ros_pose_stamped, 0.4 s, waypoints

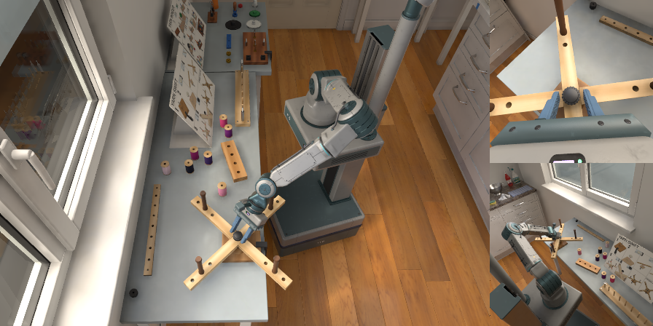R 541 407 859, 53 25 -81, 44 -90 0, 46. Base. Camera 701 989 2065, -18 -58 -79, -96 29 0
pose: {position: {x: 0.5409, y: 0.4071, z: 0.8594}, orientation: {x: -0.927, y: -0.213, z: -0.300, w: 0.068}}
gripper: {position: 0.0458}
base: {forward: 0.0000, left: 0.0000, turn_left: 0.000}

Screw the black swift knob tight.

pose: {position: {x: 0.5424, y: 0.4077, z: 0.8595}, orientation: {x: -0.935, y: -0.331, z: -0.122, w: 0.041}}
base: {forward: 0.0000, left: 0.0000, turn_left: 0.001}
